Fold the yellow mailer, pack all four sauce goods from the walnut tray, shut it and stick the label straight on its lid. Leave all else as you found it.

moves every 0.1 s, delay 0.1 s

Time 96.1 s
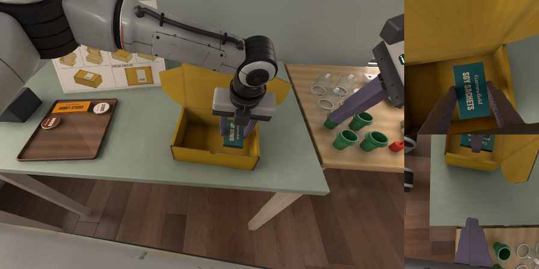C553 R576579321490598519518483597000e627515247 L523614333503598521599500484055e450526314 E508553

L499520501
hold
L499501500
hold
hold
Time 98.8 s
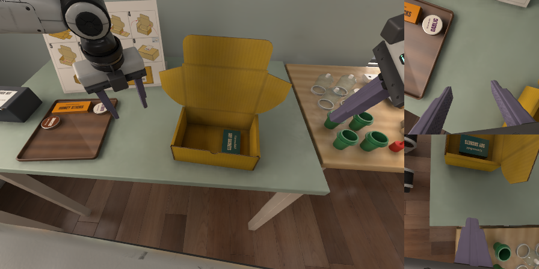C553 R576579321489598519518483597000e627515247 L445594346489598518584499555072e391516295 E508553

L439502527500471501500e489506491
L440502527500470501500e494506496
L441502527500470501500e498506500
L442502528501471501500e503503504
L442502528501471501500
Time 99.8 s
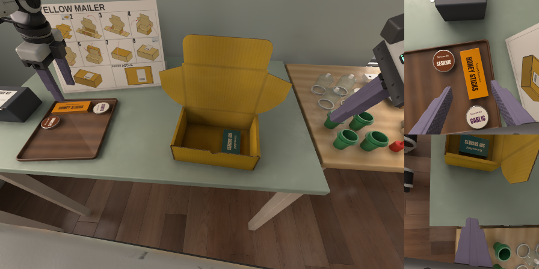C553 R576578321490598519518483597000e627515247 L384601373480598498495500600072e392525298 E508553

L499502503
hold
L500500501500500500500
hold
hold
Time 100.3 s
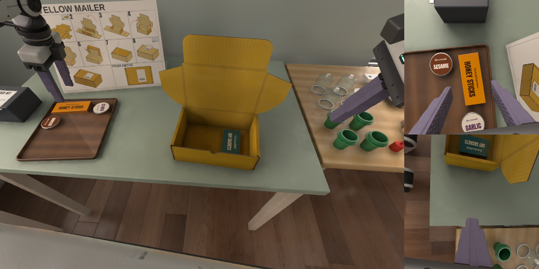C553 R576578321490598519518483597000e627515247 L383602374480598499492500600072e394527300 E508553

L501500500
L499510500500500500496
L495526500
L492535500e502515503
L491534500e503513503
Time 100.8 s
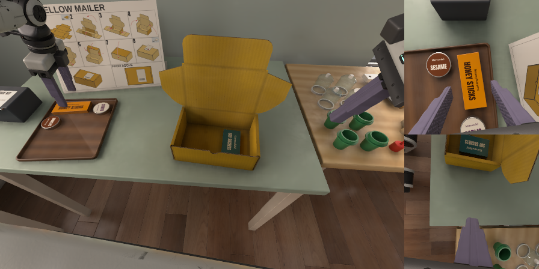C553 R576578321490598519518483597000e627515247 L381611374480598498492500600070e394531301 E508553

L493524500500499500496
L497513500
L500505499501500500497
L501501495
L501502494
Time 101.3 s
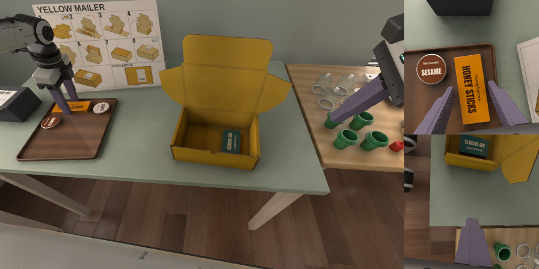C553 R576578321490598519518483597000e627515247 L379618373479598499492500600063e395534302 E508553

L500506498
L500507500
hold
hold
L500500500
hold
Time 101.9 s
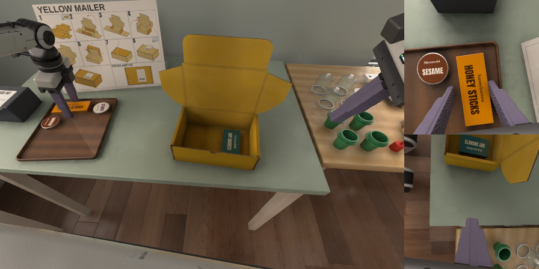C553 R576578321490598519518483597000e627515247 L380620372480598499492500600063e393534301 E508553

hold
L500500500500500500496
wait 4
L500500500500500500496
hold
L500500500500500500496
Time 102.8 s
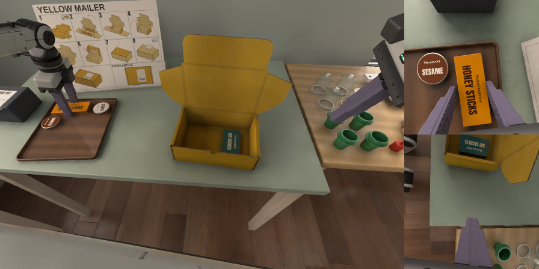C553 R576578321490598519518483597000e627515247 L380620372480598499492500600055e393535301 E508553

hold
L500500500500500500496
hold
L500500500500500500496
L500495500
L500472499
L504447498500502500500
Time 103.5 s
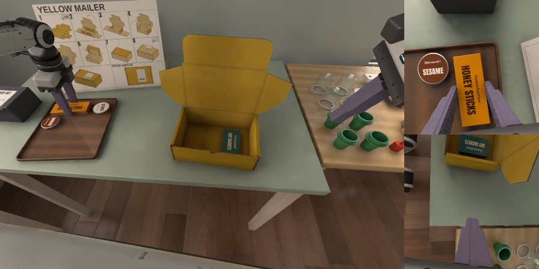C553 R576578321490598519518483597000e627515247 L380618372479598498492500600049e393534300 E508553

L521444491500510500500e487470487
L538457484499519500500e485472482
L551476478499525500500
L559490475499529500500
L564496473499531500500
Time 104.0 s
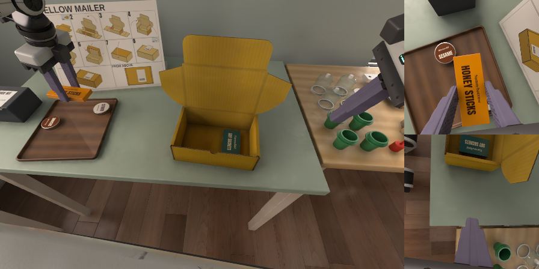C553 R576579321490598519518483597000e627515247 L401596363480598507528499596049e384521291 E508553

L565497473499531499500e498494496
L565498473499531499500e503493501
L565498474499531499500e508493506
L567498475499531500500e513492511
L569498476499531500500e519492516
